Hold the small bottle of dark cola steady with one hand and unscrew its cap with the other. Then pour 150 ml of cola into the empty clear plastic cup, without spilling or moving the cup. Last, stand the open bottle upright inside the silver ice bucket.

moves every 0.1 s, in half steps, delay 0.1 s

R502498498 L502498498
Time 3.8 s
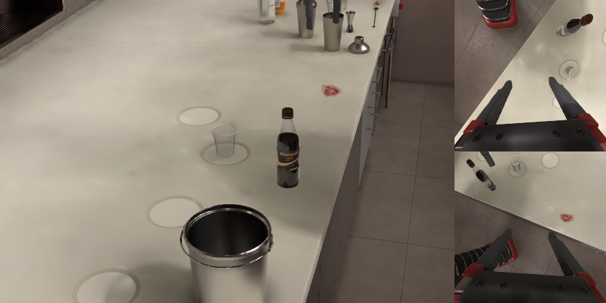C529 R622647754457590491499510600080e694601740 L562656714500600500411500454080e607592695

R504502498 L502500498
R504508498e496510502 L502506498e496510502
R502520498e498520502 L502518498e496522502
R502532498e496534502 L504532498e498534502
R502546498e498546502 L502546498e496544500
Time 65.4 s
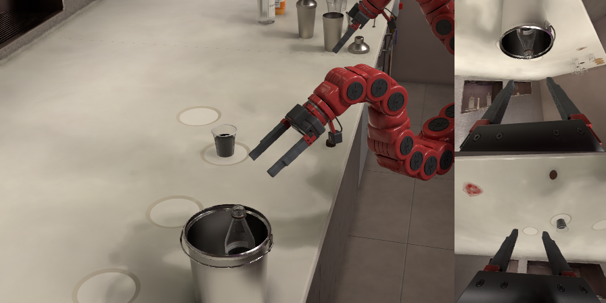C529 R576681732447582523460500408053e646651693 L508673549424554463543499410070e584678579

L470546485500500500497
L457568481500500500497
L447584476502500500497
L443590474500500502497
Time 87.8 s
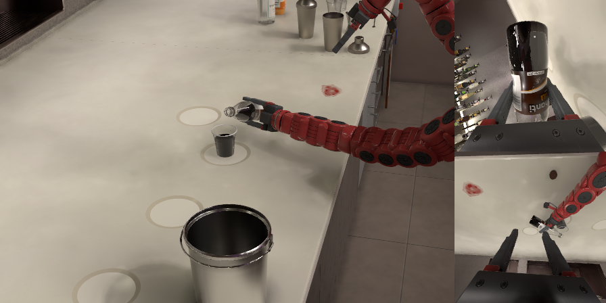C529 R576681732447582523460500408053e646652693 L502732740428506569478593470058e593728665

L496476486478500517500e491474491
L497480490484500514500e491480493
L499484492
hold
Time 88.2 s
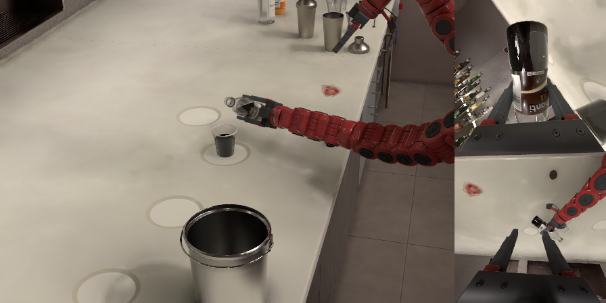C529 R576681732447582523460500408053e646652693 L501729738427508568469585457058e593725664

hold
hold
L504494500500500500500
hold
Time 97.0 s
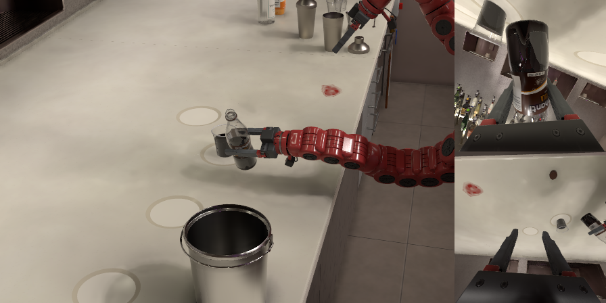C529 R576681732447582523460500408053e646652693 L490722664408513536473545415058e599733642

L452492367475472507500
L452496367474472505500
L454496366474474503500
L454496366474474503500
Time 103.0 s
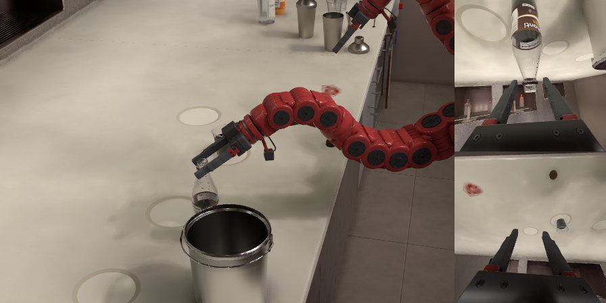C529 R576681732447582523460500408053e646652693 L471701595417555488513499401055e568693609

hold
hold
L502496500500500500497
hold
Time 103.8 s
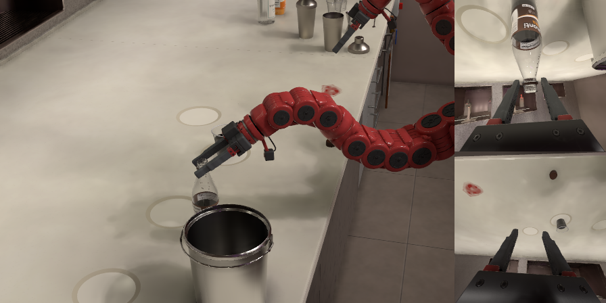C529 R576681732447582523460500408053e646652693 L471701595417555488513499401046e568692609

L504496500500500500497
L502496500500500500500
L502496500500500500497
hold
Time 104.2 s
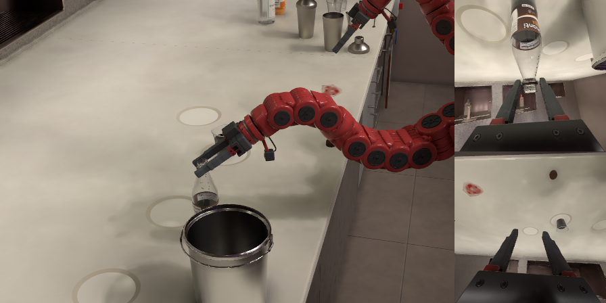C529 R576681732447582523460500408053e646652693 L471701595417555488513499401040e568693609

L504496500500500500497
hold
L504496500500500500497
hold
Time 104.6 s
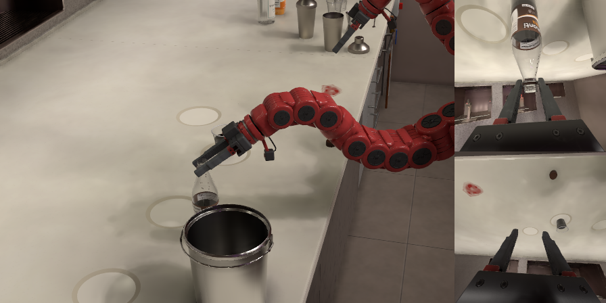C529 R576681732447582523460500408053e646652693 L471701595417555488513499401034e568693609

L502498498500500500497
hold
L502496498500500500497
hold
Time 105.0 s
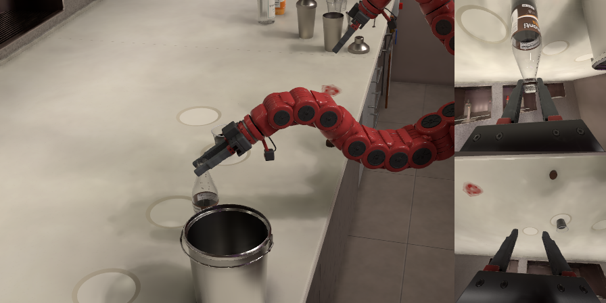C529 R576681732447582523460500408053e646652693 L471701595417555488513499401028e568693609

L504496500500500500497
hold
hold
L504494500
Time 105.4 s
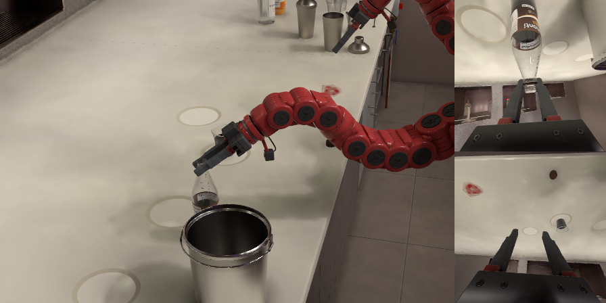C529 R576681732447582523460500408053e646652693 L471701595417555488513499401026e568693609

L504484500
L502470500
L502454500
L504446500
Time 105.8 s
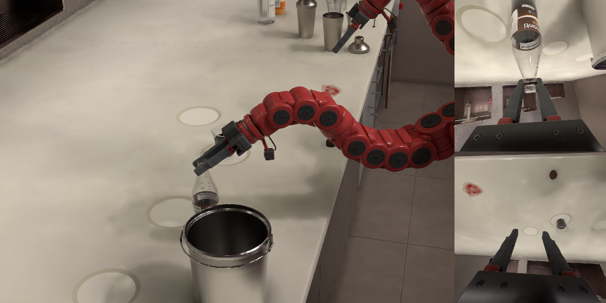C529 R576681732447582523460500408053e646652693 L471701595417555488513499401025e568692609

L506454499
hold
hold
L502494498500500502500
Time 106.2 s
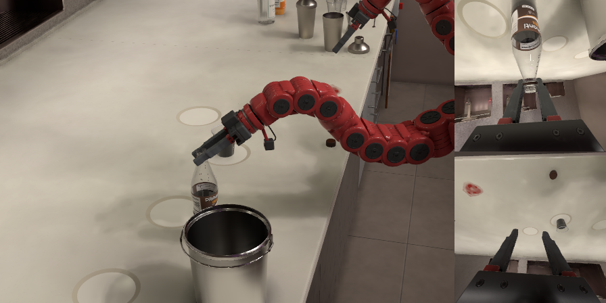C529 R576681732447582523460500408053e646652693 L471694595417555488513499401025e567687608

hold
hold
L505484495
L509472491500498500500
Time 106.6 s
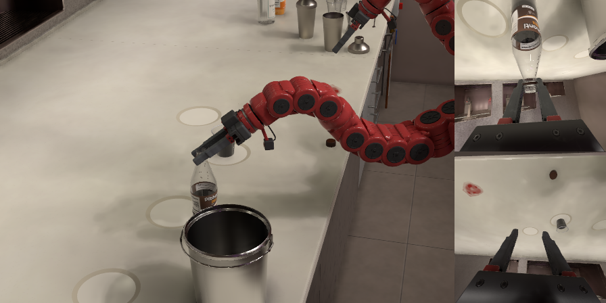C529 R576681732447582523460500408053e646652693 L471694595417554488513499401025e567687608

L512448484500496500500
L518428478500494500500
L521404469500492502500
L524386465500490502500
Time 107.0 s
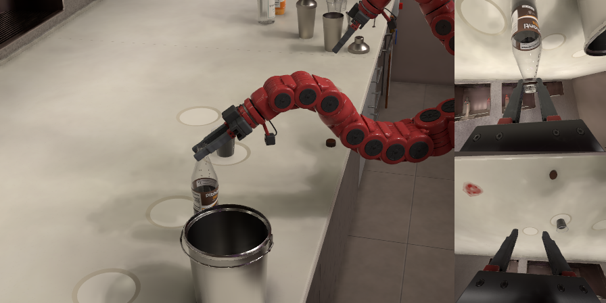C529 R576681732447582523460500408053e646652693 L472689593417555487515499401025e566683607

L528378461502488502500
L530374460502488500500
L531374458500488500500e505394477
L533378454500488500500e509394475
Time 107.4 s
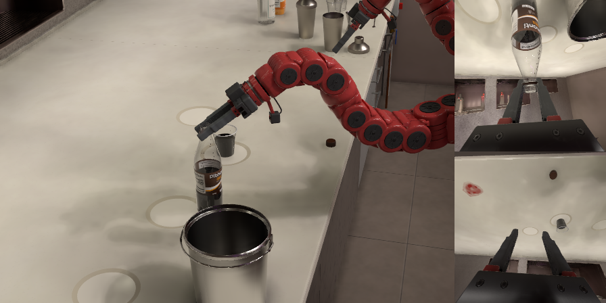C529 R576681732447582523460500408053e646652693 L475672588418554483520500402025e566670605

L536382445500488502500
L539390437500488502500
R504498500 L541408423500488502500
L544430408500486500500
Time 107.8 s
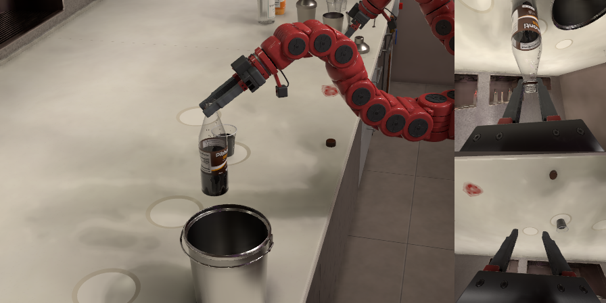C529 R576681732447582523460500408053e646652693 L480654580419554478527500404025e568654601

L544452394500486502500
L543474386500486500500
L538490379500486502500
L530498378500486502500
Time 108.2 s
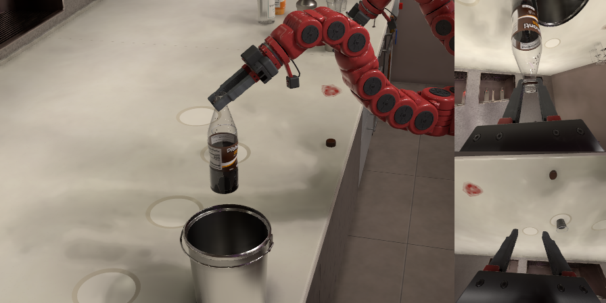C529 R576681732447582523460500408053e646652693 L486646565421554472534500406025e571646593

L521502383500486502500
L512502396500488500500
L507500419500490500500
L505494441
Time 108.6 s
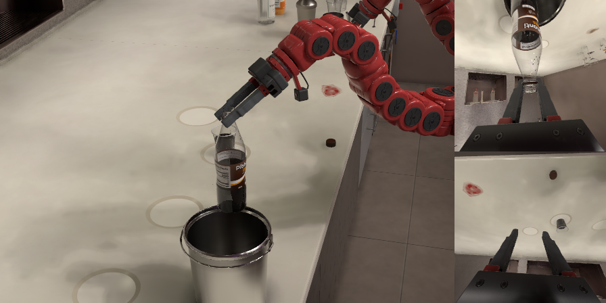C529 R576681732447582523460500408053e646652693 L489647547423554467540501408025e573645584

L504498467
hold
L503494494
hold
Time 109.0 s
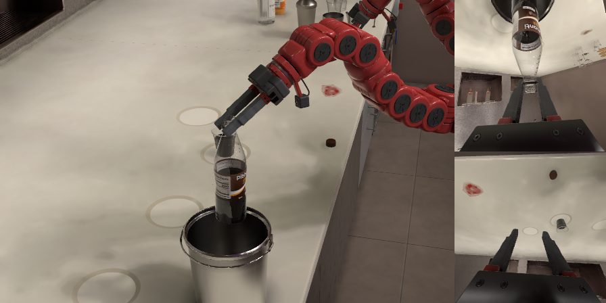C529 R576681732447582523460500408053e646652693 L489647540424555465543501410025e574643581

hold
hold
L504504500
L504516500
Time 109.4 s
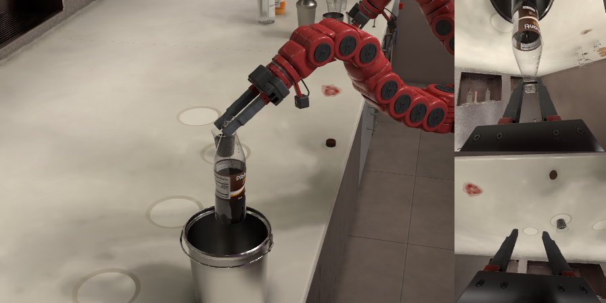C529 R576681732447582523460500408053e646652693 L489647540424554464543501410025e574643581

L504540500
L504560500
L504582500
L504598500
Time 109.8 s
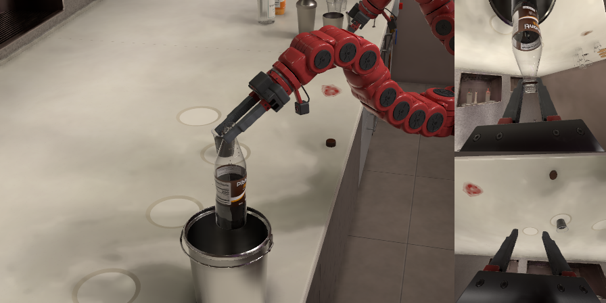C529 R576681732447582523460500408053e646652693 L489652540424554464543501410025e574649580

L504608502
L504614502
L504614502
L504616500
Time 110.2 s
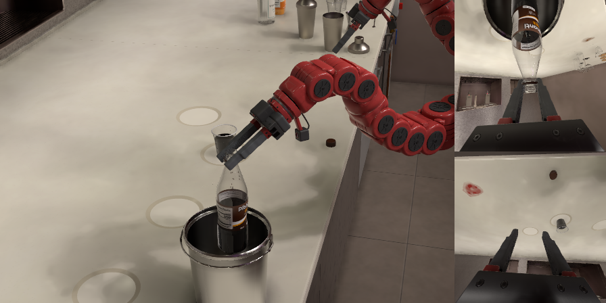C529 R576681732447582523460500408053e646652693 L489668540424554464543500410025e574665580

L504610500
L506608499
L506598499
L506584501
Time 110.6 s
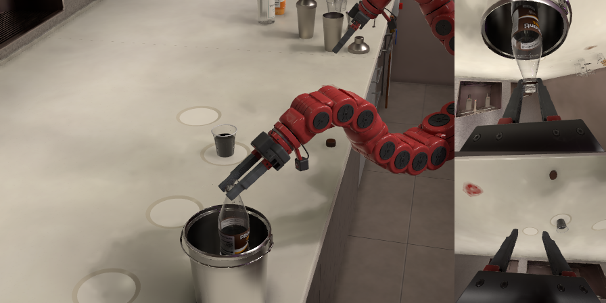C529 R576681732447582523460500408053e646652693 L490686540424554464543501410025e576682580

L504566502
L504548500
L504528500
L504516500500500500534
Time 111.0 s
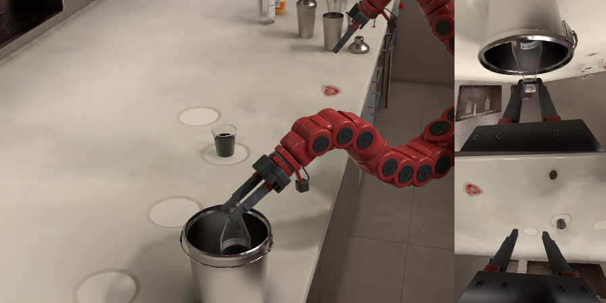C529 R576681732447582523460500408053e646652693 L490698540424554464543501410025e578692580

L504508500
hold
hold
hold
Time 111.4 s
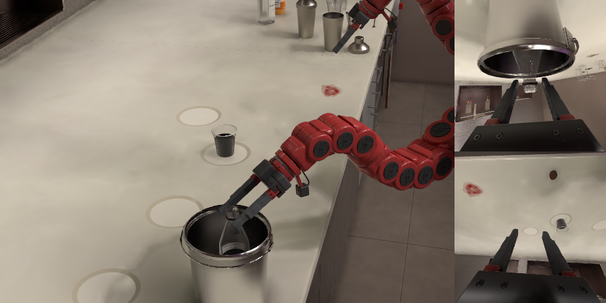C529 R576681732447582523460500408053e646652693 L490700540424554464543500410057e578694580

hold
hold
hold
hold
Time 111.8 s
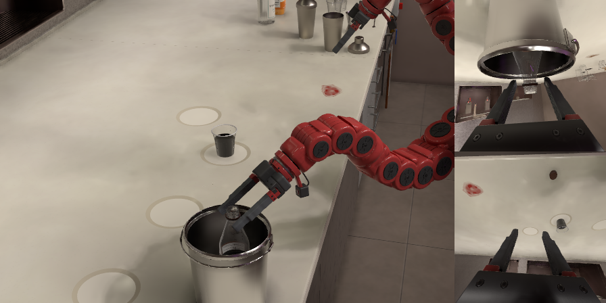C529 R576681732447582523460500408053e646652693 L490701540424554464543500410059e578694580

hold
hold
L504498500
hold
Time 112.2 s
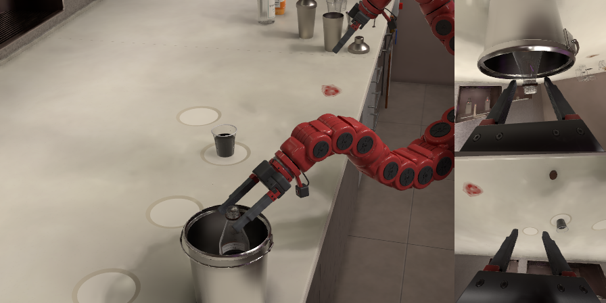C529 R576681732447582523460500408053e646652693 L490701540424554464543500410059e578694580

hold
L506492499
L510484503500500500503
L519472506
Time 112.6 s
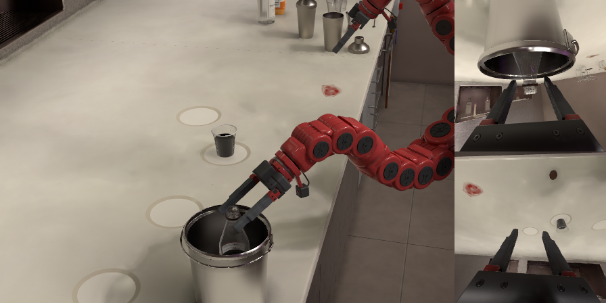C529 R576681732447582523460500408053e646652693 L490701540424554464543500410059e578694581

L529458511500500500506
L540440515
Re498498498 L549424520500500500504e503468510
L557412524e503456510
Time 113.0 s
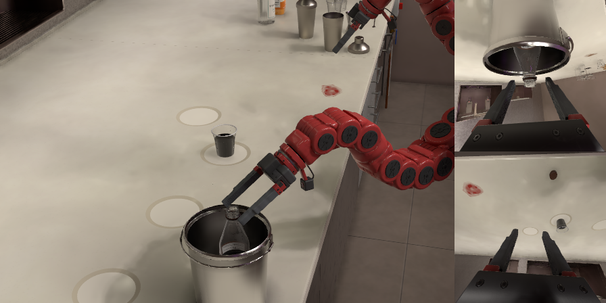C529 R576681732447582523460500408053e646652693 L493696542424554464543500410065e579692581

L561406525
L561404525
L557416524
L545432519
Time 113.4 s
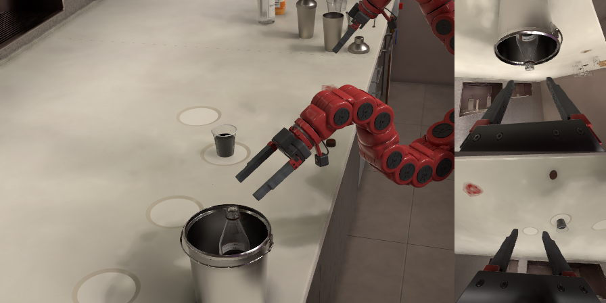C529 R576681732447582523460500408053e646651693 L502683546424554464543500410069e580686582

L532450512
L521468506
hold
hold
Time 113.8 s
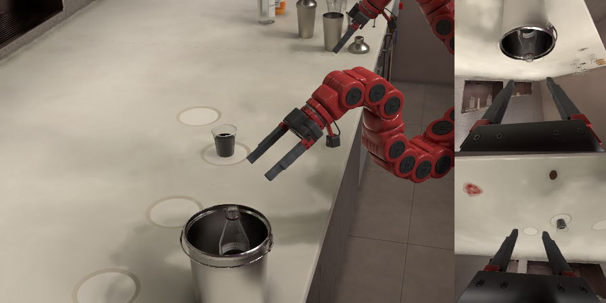C529 R576681732447582523460500408053e646651693 L507675549424554464543500410069e581680582

hold
hold
hold
hold
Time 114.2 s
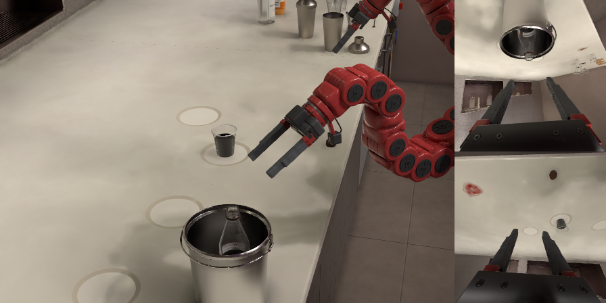C529 R576681732447582523460500408053e646651693 L508674549424554464543500410069e581679582

hold
hold
hold
hold
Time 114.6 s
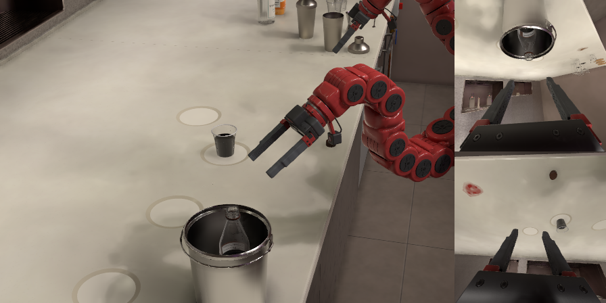C529 R576681732447582523460500408053e646651693 L508674549424554464543500410069e581679582

hold
hold
hold
hold
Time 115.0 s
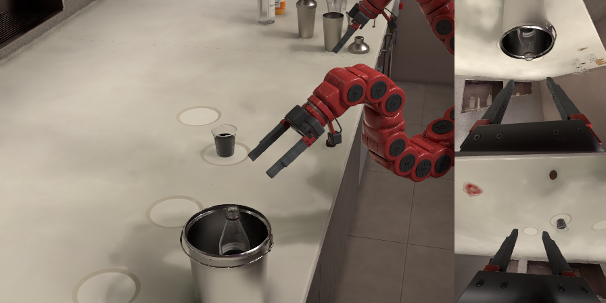C529 R576681732447582523460500408053e646651693 L508674549424554464543500410069e581679582

hold
hold
hold
hold
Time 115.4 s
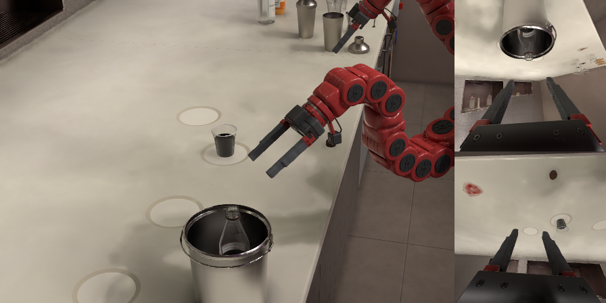C529 R576681732447582523460500408053e646651693 L508674549424554464543500410069e581679582

done
